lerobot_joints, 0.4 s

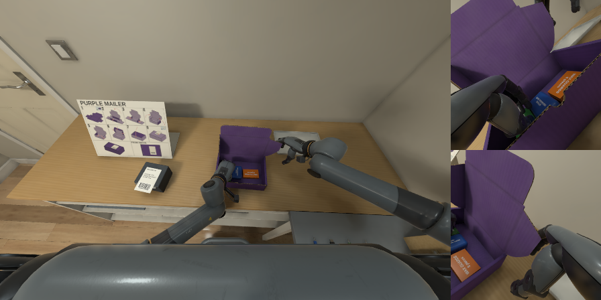R joints 2 73 -34 121 40 -31 41, 502 -252 136, 4 22 -97, 96 27 10, 62, tips 17 7 123, 27 86 125, 6 86 125, -16 86 121. L joints -4 18 -54 98 -41 -39 61, 458 -22 42, 34 -11 -94, -88 31 -35, 12, tips 17 -35 122, 25 -63 125, 6 -63 124, -14 -63 121. Torso joints 766. Base. Head 0 55. Camera 122 0 710, 57 0 -82, 0 -100 0
{"right_j1.pos": 1.6, "right_j2.pos": 73.1, "right_j3.pos": -34.2, "right_j4.pos": 121.1, "right_j5.pos": 40.0, "right_j6.pos": -31.0, "right_j7.pos": 41.1, "right_grip.pos": 65, "right_thumb_x.pos": 16.8, "right_thumb_y.pos": 7.1, "right_thumb_z.pos": 123.3, "right_index_x.pos": 27.1, "right_index_y.pos": 85.7, "right_index_z.pos": 124.7, "right_middle_x.pos": 5.6, "right_middle_y.pos": 86.2, "right_middle_z.pos": 124.8, "right_ring_x.pos": -16.1, "right_ring_y.pos": 86.1, "right_ring_z.pos": 120.9, "left_j1.pos": -3.8, "left_j2.pos": 18.4, "left_j3.pos": -53.8, "left_j4.pos": 97.5, "left_j5.pos": -41.3, "left_j6.pos": -38.8, "left_j7.pos": 61.4, "left_grip.pos": 12, "left_thumb_x.pos": 17.5, "left_thumb_y.pos": -35.0, "left_thumb_z.pos": 122.2, "left_index_x.pos": 25.0, "left_index_y.pos": -63.0, "left_index_z.pos": 124.7, "left_middle_x.pos": 5.6, "left_middle_y.pos": -63.2, "left_middle_z.pos": 124.4, "left_ring_x.pos": -14.0, "left_ring_y.pos": -63.2, "left_ring_z.pos": 121.3, "t1.pos": 765.8, "forward.pos": 0.0, "left.pos": 0.0, "turn_left.pos": 0.0, "pan.pos": 0.1, "tilt.pos": 54.9}

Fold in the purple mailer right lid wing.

{"right_j1.pos": -13.3, "right_j2.pos": 63.4, "right_j3.pos": -27.2, "right_j4.pos": 127.9, "right_j5.pos": 18.6, "right_j6.pos": -38.9, "right_j7.pos": 56.9, "right_grip.pos": 65, "right_thumb_x.pos": 17.0, "right_thumb_y.pos": 6.6, "right_thumb_z.pos": 123.5, "right_index_x.pos": 26.9, "right_index_y.pos": 85.6, "right_index_z.pos": 124.7, "right_middle_x.pos": 5.6, "right_middle_y.pos": 85.6, "right_middle_z.pos": 124.7, "right_ring_x.pos": -15.7, "right_ring_y.pos": 86.3, "right_ring_z.pos": 120.9, "left_j1.pos": -4.1, "left_j2.pos": 18.2, "left_j3.pos": -53.7, "left_j4.pos": 95.8, "left_j5.pos": -41.8, "left_j6.pos": -38.2, "left_j7.pos": 62.2, "left_grip.pos": 45, "left_thumb_x.pos": 16.4, "left_thumb_y.pos": -2.2, "left_thumb_z.pos": 125.2, "left_index_x.pos": 25.0, "left_index_y.pos": -63.5, "left_index_z.pos": 124.7, "left_middle_x.pos": 5.6, "left_middle_y.pos": -63.4, "left_middle_z.pos": 124.5, "left_ring_x.pos": -14.5, "left_ring_y.pos": -63.2, "left_ring_z.pos": 121.4, "t1.pos": 764.9, "forward.pos": 0.0, "left.pos": 0.0, "turn_left.pos": 0.0, "pan.pos": 0.1, "tilt.pos": 54.9}
